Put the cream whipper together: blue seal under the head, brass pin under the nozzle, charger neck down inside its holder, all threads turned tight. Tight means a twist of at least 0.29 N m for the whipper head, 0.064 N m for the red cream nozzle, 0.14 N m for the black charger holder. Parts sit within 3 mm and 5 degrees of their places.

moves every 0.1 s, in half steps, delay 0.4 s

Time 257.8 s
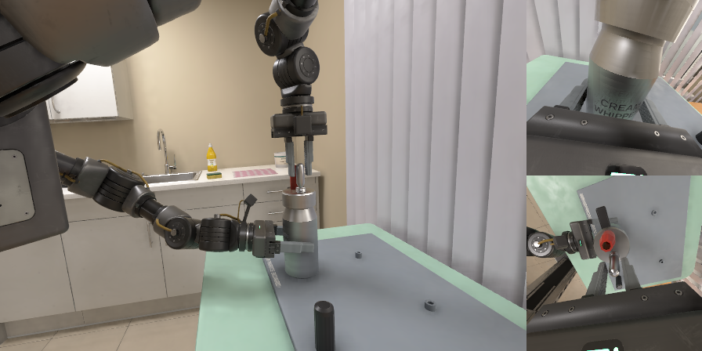C509 R520524390500600500599500512027e531436332 L524563395599512502502500400079e403530420

R500454485500496500500
R498454457500488500500
R501484427500476500506
R502530404500466500500
R504568395498456501511
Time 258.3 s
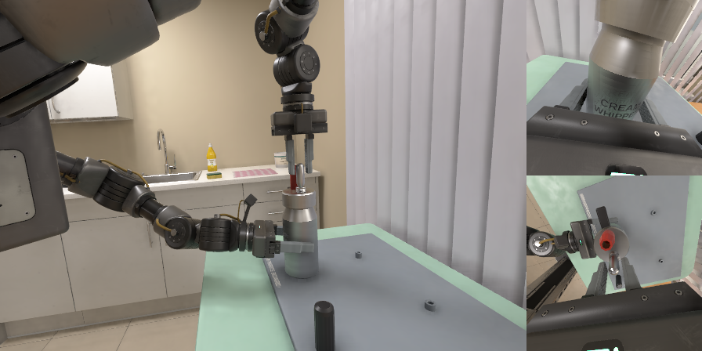C509 R520521390500600500599500512027e530435332 L524563395599512502502500400079e403530420

R501586394498450501500e540546424
R500588396498446501504
R499586397500446500500
R499586399500446500505
R500590401500450500500
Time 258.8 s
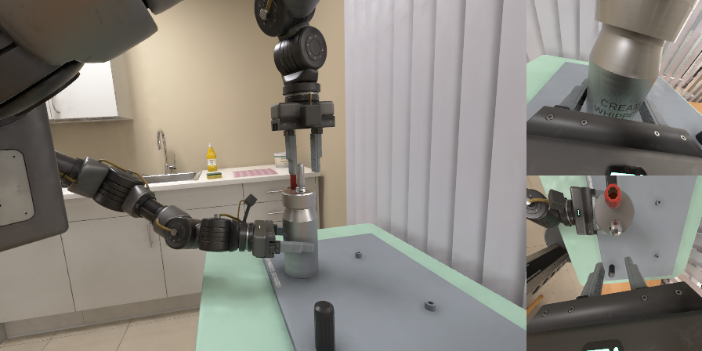C509 R520524371500600500593500537038e538438313 L524563395599512502502500400079e403530420

R500590410498456501500e525586431
R500588425498466501500
R501574449499478498500
R500556471499488498500e509550481
R499534487e505538491
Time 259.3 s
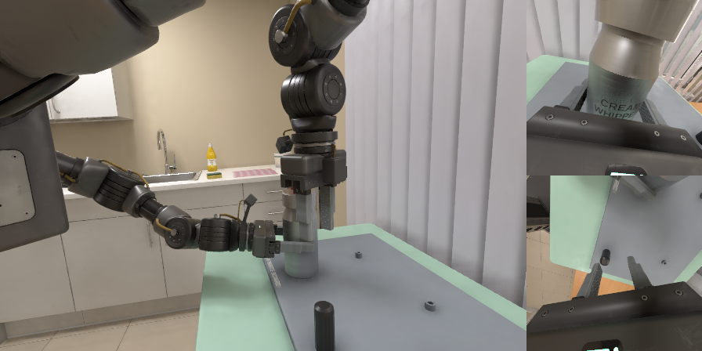C509 R521543348500600500571500571047e544450298 L524563395599512502502500400079e403530420

R501516497
R500504500
hold
hold
hold
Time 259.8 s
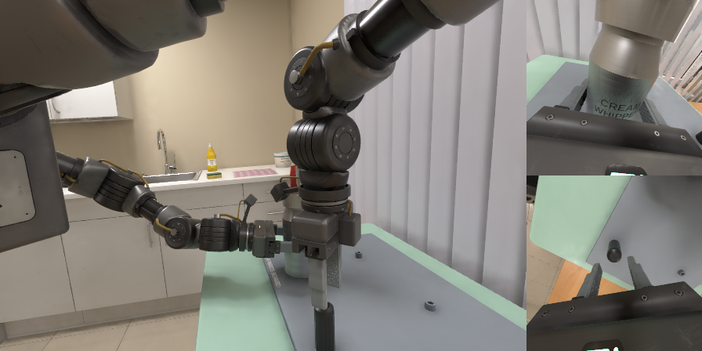C509 R521560337500600500557500582047e547466289 L524563395599512502502500400079e403530420

R495510504
R493522510
R493530510
R496530506501500502500
R498528501e504524498
R498522501e504528494
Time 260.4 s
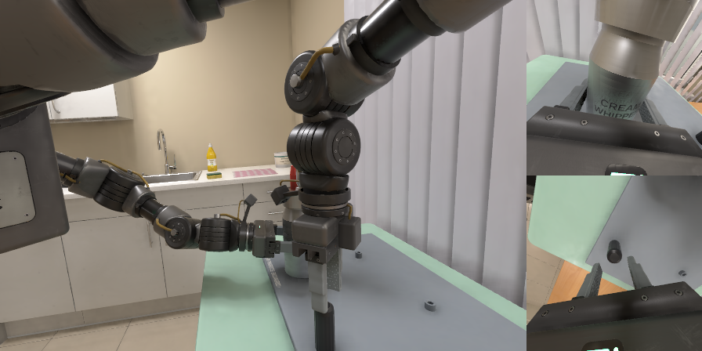C509 R521561337500600500557500582047e547466290 L524563395599512502502500400079e403530420

R498512501e502518499
R501506502502500499500
R501500502
R499500498500500500460
R497498499500500500460
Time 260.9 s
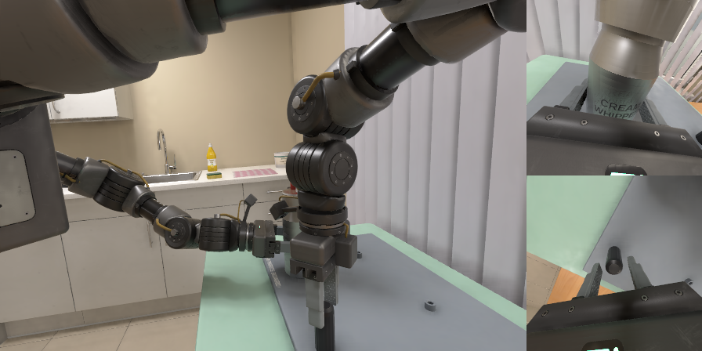C509 R520568338500600500557500582047e548472293 L524563395599512502502500400079e403530420

R498500501500500500460
R501500502500500500460
R500500500500500500471
hold
hold
